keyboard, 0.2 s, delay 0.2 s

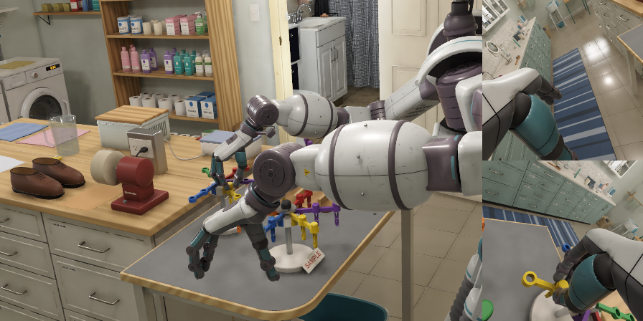R -108 764 1862, -7 100 5, -97 -6 -24, 11, tips 22 40 153, 34 70 155, 9 73 155. L -68 617 1066, 0 100 0, 94 0 -33, 119, tips 21 14 152, 30 -130 154, 6 -130 154. Base. Camera 952, -3 35 94, 100 9 0

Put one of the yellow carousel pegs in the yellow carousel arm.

R> z3 thumb 0 -1 0 index -1 1 0 middle 0 1 0
